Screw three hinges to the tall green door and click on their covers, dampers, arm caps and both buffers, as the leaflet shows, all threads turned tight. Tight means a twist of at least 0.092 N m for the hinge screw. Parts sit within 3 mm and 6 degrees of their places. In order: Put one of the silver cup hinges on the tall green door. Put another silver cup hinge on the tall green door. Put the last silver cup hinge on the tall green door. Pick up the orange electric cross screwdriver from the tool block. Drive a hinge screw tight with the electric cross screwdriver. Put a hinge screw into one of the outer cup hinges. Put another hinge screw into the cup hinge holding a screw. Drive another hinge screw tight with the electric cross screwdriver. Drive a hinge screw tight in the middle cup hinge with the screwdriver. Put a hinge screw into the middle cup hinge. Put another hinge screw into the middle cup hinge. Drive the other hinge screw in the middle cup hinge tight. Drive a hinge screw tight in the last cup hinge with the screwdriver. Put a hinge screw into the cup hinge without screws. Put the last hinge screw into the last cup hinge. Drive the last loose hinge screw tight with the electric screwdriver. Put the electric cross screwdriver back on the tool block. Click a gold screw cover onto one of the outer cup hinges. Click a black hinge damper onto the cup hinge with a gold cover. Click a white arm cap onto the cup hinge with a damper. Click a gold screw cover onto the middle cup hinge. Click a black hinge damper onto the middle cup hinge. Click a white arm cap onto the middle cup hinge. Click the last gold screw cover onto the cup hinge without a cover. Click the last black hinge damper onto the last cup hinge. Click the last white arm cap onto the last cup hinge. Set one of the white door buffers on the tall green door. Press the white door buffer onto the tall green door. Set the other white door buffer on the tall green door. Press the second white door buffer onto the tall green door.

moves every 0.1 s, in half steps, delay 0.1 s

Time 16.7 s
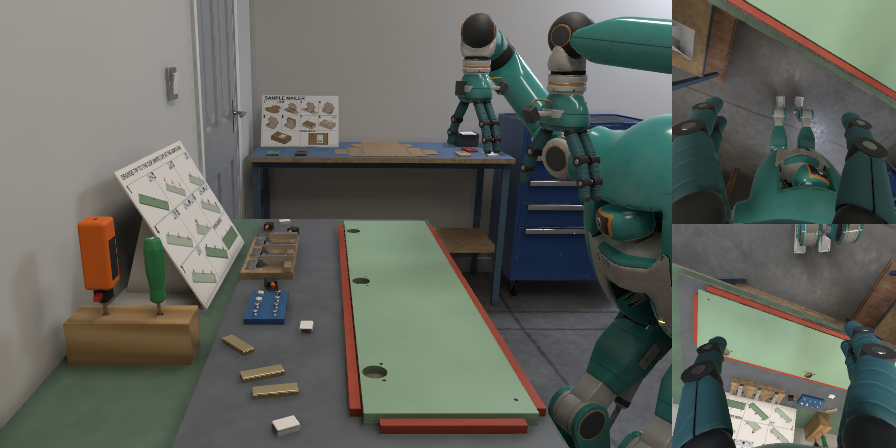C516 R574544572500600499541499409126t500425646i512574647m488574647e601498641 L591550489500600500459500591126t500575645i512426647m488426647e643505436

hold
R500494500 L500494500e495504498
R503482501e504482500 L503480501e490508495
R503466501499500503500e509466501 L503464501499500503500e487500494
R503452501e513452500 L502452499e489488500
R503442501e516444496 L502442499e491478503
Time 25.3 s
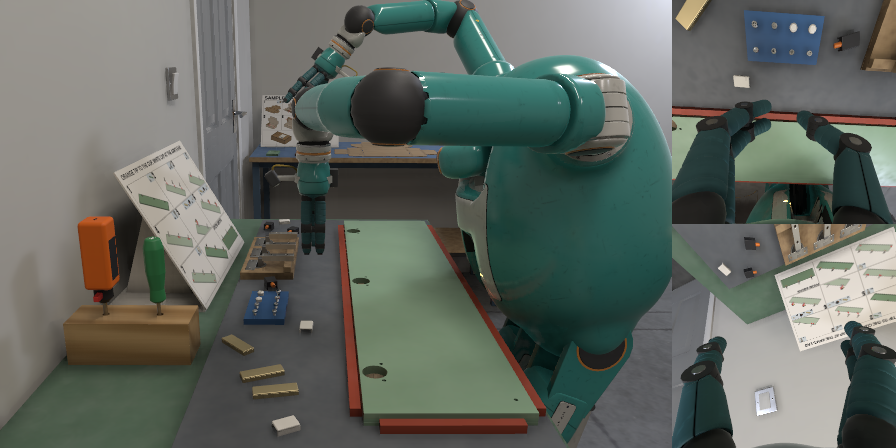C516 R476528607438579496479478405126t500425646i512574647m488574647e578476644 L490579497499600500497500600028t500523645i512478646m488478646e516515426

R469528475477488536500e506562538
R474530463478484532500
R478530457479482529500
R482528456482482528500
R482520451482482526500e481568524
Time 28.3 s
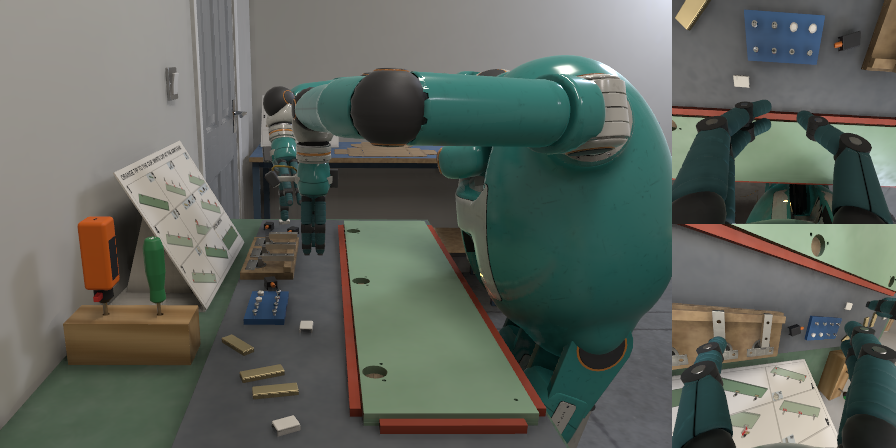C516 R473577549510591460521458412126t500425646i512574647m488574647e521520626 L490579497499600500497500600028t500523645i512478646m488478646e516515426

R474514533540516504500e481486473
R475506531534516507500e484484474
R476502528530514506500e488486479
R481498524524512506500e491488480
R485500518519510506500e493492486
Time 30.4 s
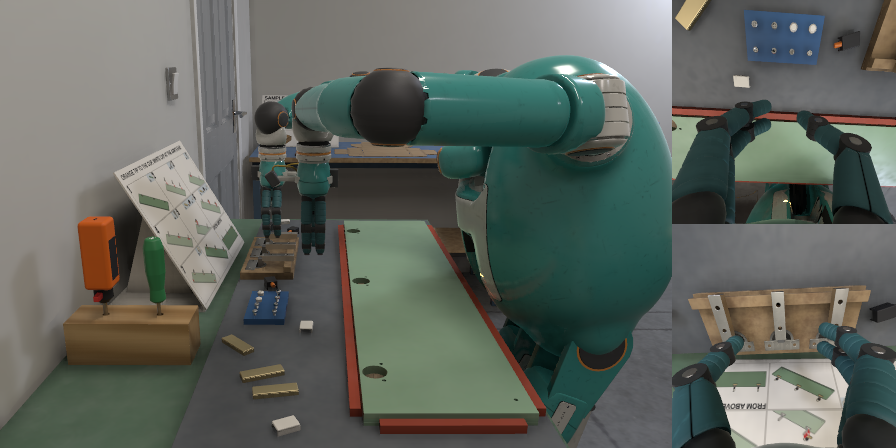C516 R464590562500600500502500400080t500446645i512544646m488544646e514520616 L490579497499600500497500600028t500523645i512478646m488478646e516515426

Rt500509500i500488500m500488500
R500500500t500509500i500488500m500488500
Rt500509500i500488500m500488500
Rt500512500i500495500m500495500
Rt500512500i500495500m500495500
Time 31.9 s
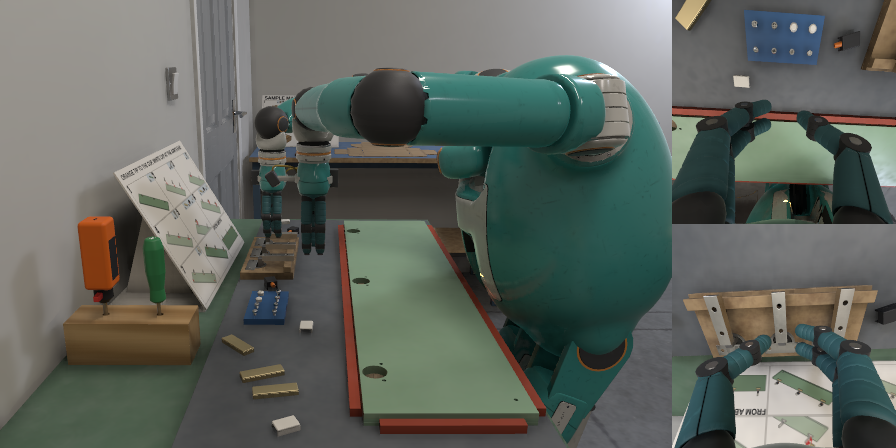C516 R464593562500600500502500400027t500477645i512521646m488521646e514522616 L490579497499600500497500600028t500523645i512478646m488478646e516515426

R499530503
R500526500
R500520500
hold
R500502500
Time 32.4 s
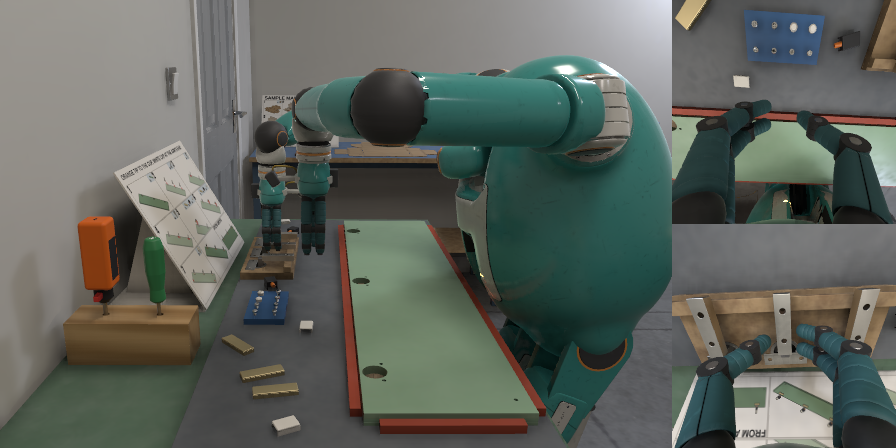C516 R464601563500600500502500400027t500477645i512521646m488521646e514525616 L490579497499600500497500600028t500523645i512478646m488478646e516515426

Rt500502500i500499500m500499500
Rt500505500i500496500m500496500
hold
Rt500505500i500496500
Rt500505500i500496500m500496500
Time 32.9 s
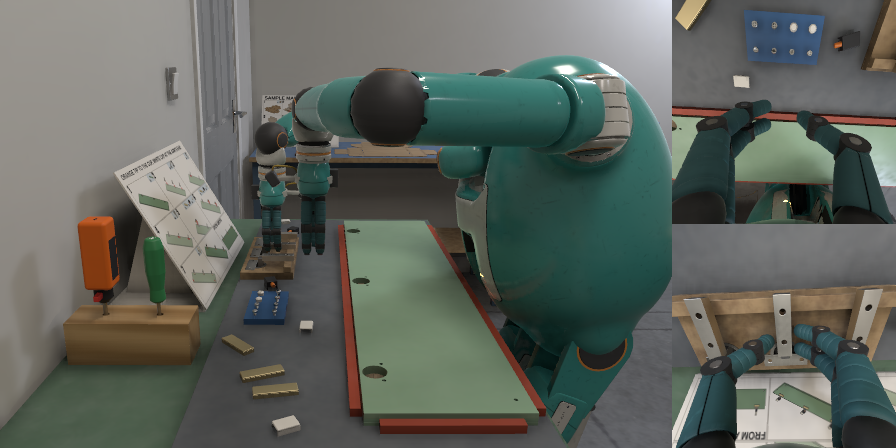C516 R464601563500600500502500400020t500481645i512518646m488518646e514526616 L490579497499600500497500600028t500523645i512478646m488478646e516515426

Rt500505500i500496500
Rt500505500i500496500m500496500
Rt500499500i500499500m500496500
Rt500502499m500499500
Rt500511495i500493497m500494497
Rt500519491i500487495m500489495
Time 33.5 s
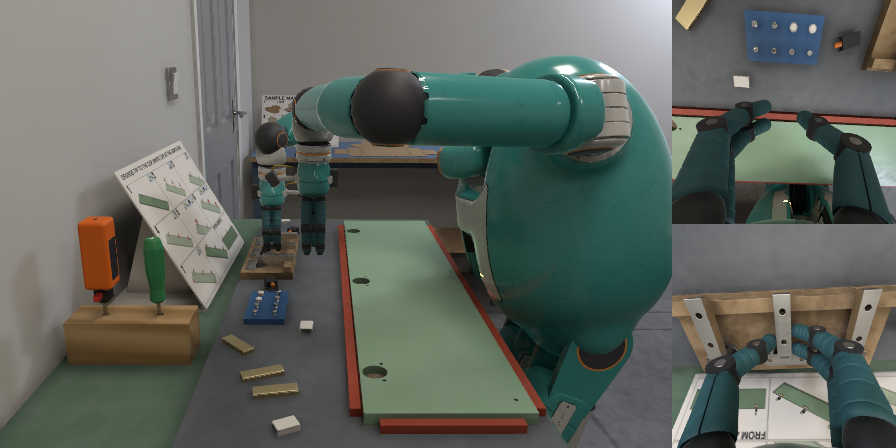C516 R464601563500600500502500400014t500484646i512515646m488515647e514526616 L490579497499600500497500600028t500523645i512478646m488478646e516515426

Rt500522490i500484494m500485494
Rt500520490
Rt500519491m500485494
hold
hold
R500480500
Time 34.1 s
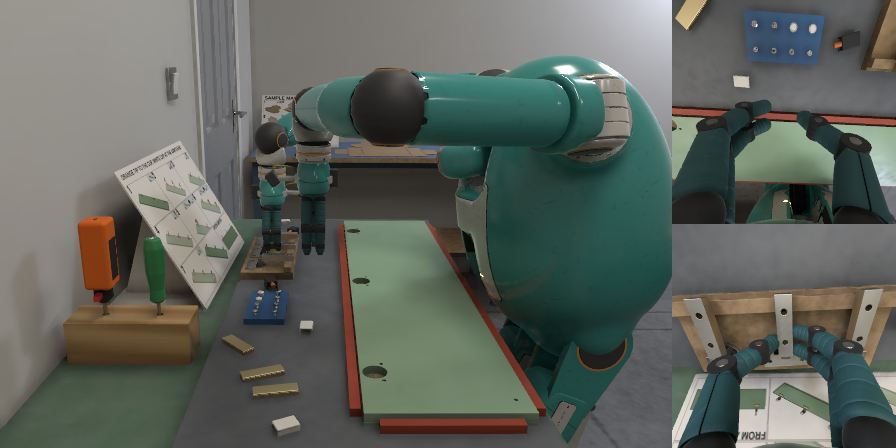C516 R464601563500600500502500400010t500487645i512515646m488515646e514526616 L490579497499600500497500600028t500523645i512478646m488478646e516515426

R501458502502496499500
R509442507500482500500
R521440516500466500500
R535456532500440500500
R547478542499416498500
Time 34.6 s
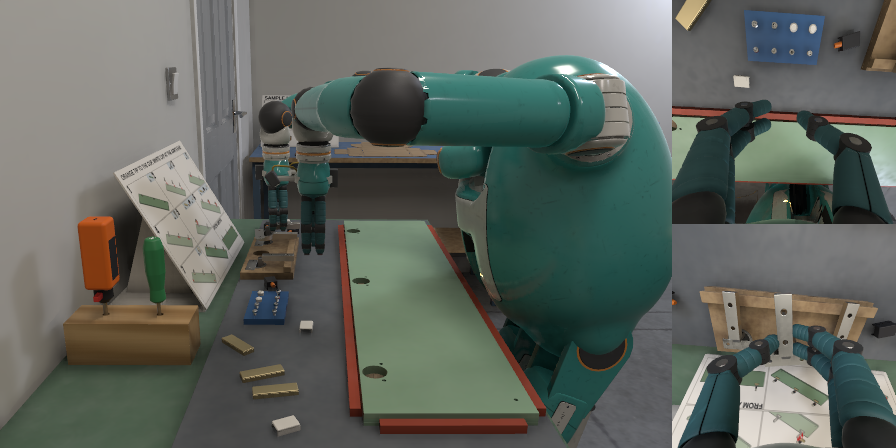C516 R467588566499600500522500402010t500487645i512515646m488515646e516520619 L490579497499600500497500600028t500523645i512478646m488478646e516515426

R554490548499406498500
R554492548500404500500
R553494546500404500500
R553496546499404498500e545482547
R554498548501404497500e548480544
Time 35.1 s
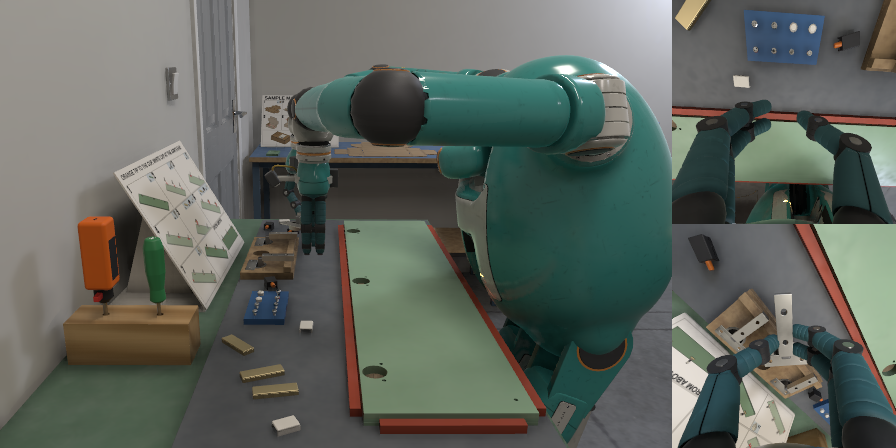C516 R482586578499600500589501455010t500487645i512515646m488515646e527516634 L490579497499600500497500600028t500523645i512478646m488478646e516515426

R553496546500404500500e552482543
R553496546500404500500
R554502548499404498500
R551500547499404498500
R553500546500404500500
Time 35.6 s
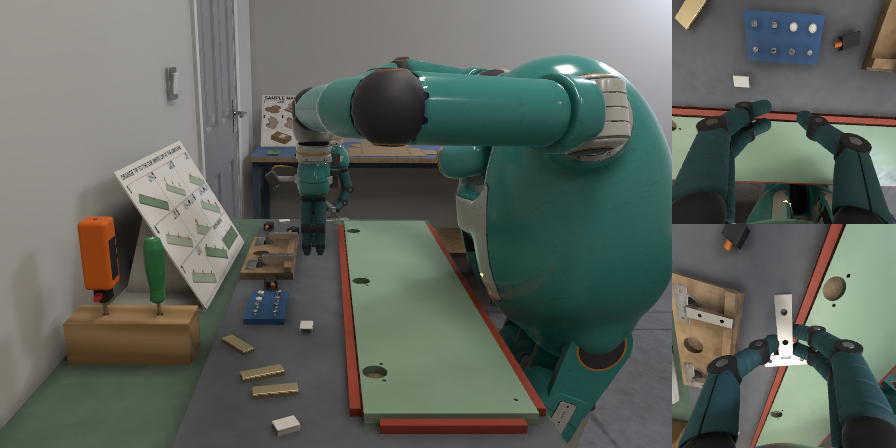C516 R497586592500600500590500543010t500487645i512515646m488515646e542511646 L490579497499600500497500600028t500523645i512478646m488478646e516515426

R553502546500404500500
R553504546499404498500
R551508545499408498500
R547510542499414498500i500484493
R534516530500438500500
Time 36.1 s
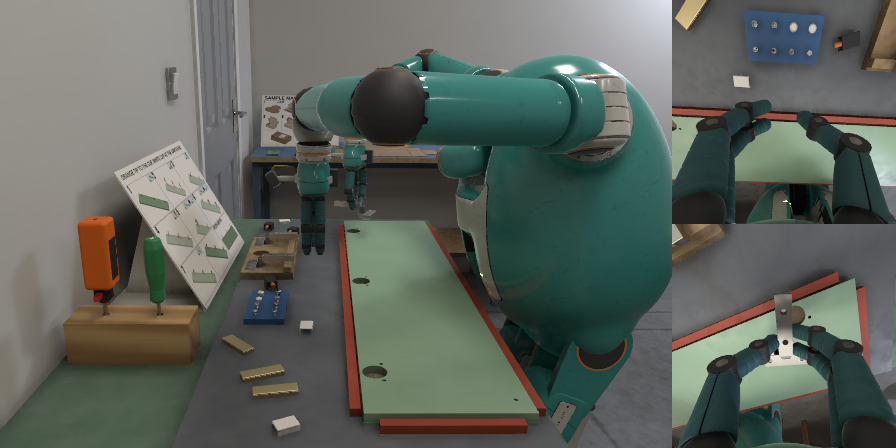C516 R511587604500600500523500597010t500487645i512515646m488515646e560506654 L490579497499600500497500600028t500523645i512478646m488478646e516515426

R519520517500464500500
R507514508500484500500
hold
hold
hold
R482502498502500499500
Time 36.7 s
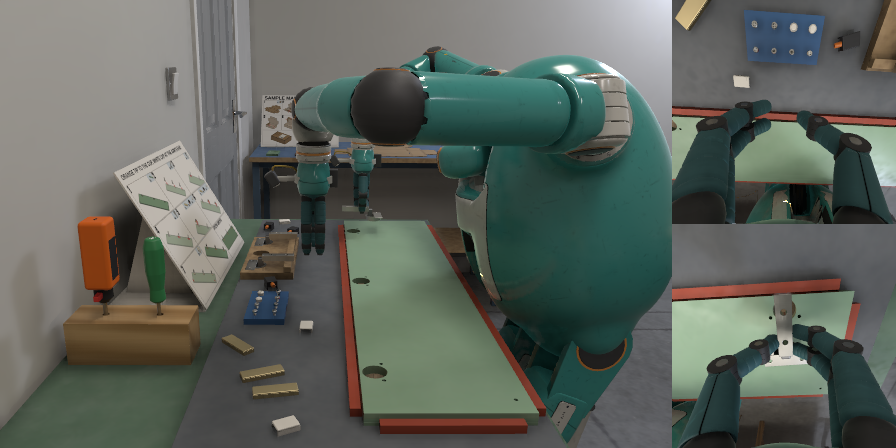C516 R515590607500600500499500600010t500487645i512515646m488515646e566504655 L490579497499600500497500600028t500523645i512478646m488478646e516515426

R465508498
R454510498504500499500e460514491
R453510500e459514487
R460516500e466516489
R472522500503500501500
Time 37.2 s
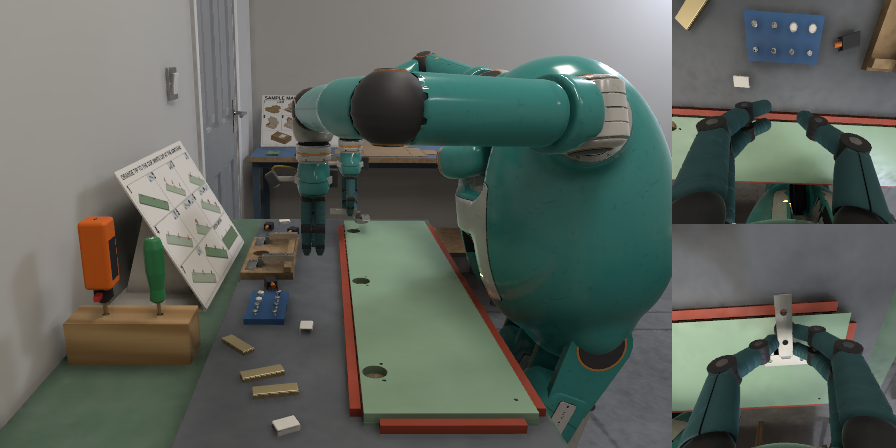C516 R506592607501600502499498600010t500487645i512515646m488515646e558508653 L490580497499600500497500600028t500523645i512478646m488478646e516515426

R487522499
R496520500
R500518500t500518492m500484493
R503516501
R503514501
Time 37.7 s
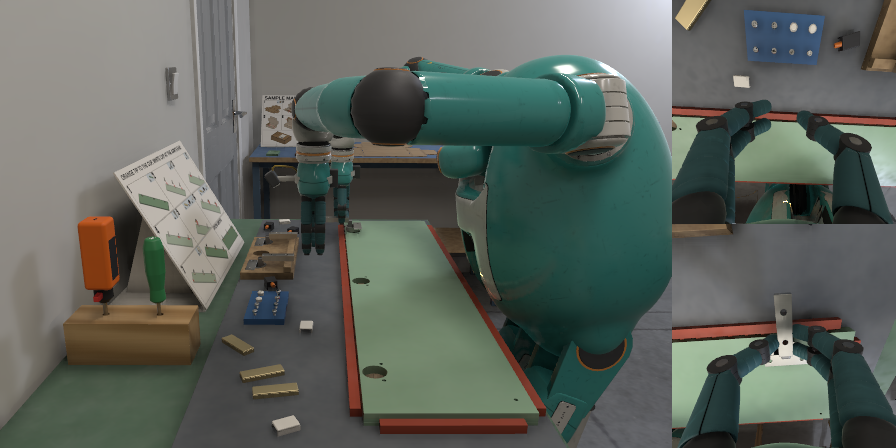C516 R502598607500600503499497600010t500487645i512515646m488515646e553511652 L490579497499600500497500600028t500523645i512478646m488478646e516515426

R500512500
hold
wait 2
Rt500509496i500492497m500492497
Rt500500499i500499500m500499500
Rt500499500i500501500m500501500
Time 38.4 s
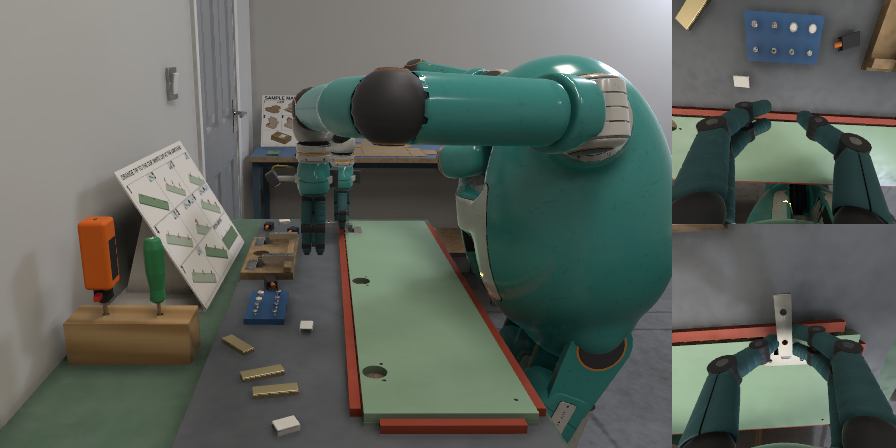C516 R502600607500600503499497600010t500487645i512514646m488515646e553513652 L490579497499600500497500600028t500523645i512478646m488478646e516515426

Rt500498500i500503500m500503500
Rt500497500i500504500m500504500
Rt500497500i500504500m500504500
Rt500496500i500502500m500502500
hold
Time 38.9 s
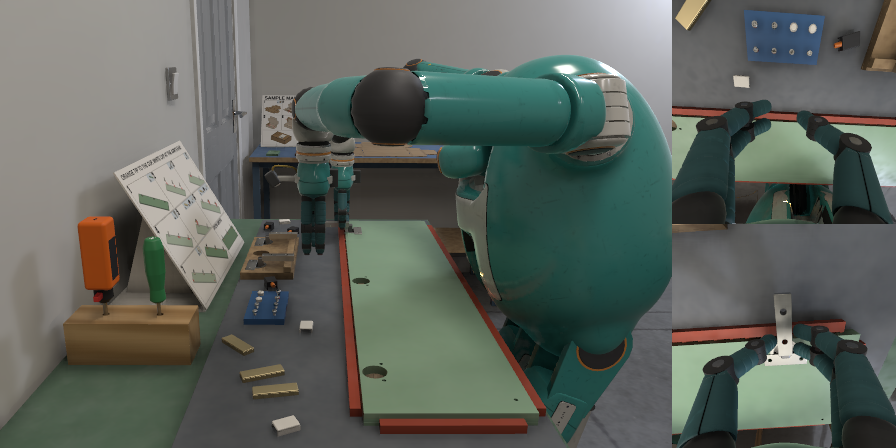C516 R502600607500600503499497600019t500483645i512518646m488519646e553512652 L490579497499600500497500600028t500523645i512478646m488478646e516515426

Rt500497500
Ri500501500m500501500
hold
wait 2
R500486500 L496490506500486500500
R500470500 L491482516500468500500
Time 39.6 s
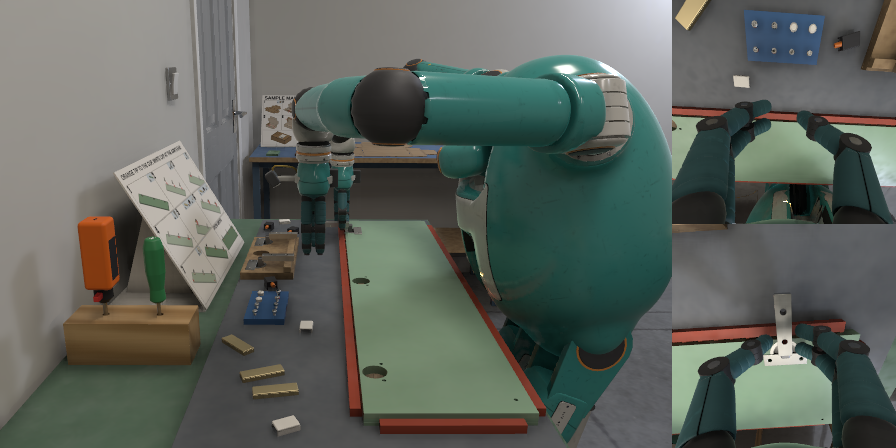C516 R503600607500600503499497600024t500479645i512520646m488520646e553512652 L490579497499600500496500600028t500523645i512478646m488478646e516515426

R500456500 L483484530500444500500
R500450500t500498500i500502500m500502500 L477494541500420500500
R500454500 L474500546500408500500
R500466500 L472504546500404500500
R500482500 L472506546500402500500
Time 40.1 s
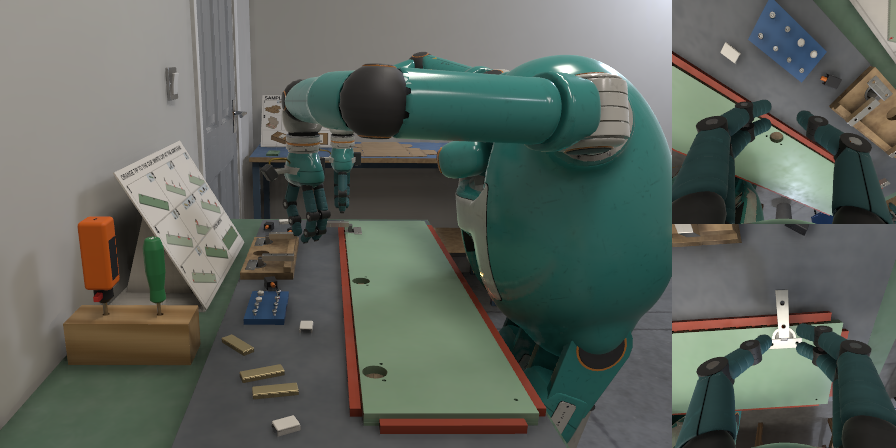C516 R503588607500600503499497600027t500477645i512522646m488522646e556508653 L484577506500600500435500576028t500523645i512478646m488478646e512514435

L473506548500402500500
L471506549500400500500
L471508549498400501500
L472510546498402501500
L472510546500404500500
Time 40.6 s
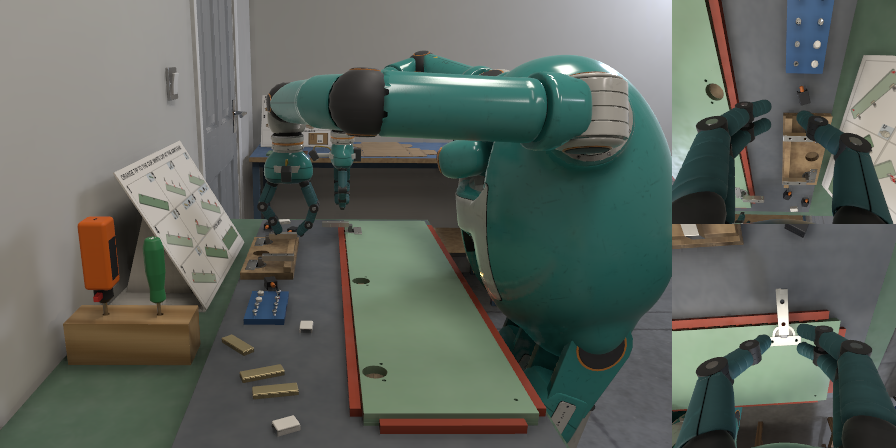C516 R502587607500600503499497600028t500477645i512522646m488522646e556507653 L477579520501600499400500492028t500523645i512478646m488478646e509515451

L472512546501402502500
L473514548501402502500
L471516549501402502500
L471520549500402500500
L472524546500406500500
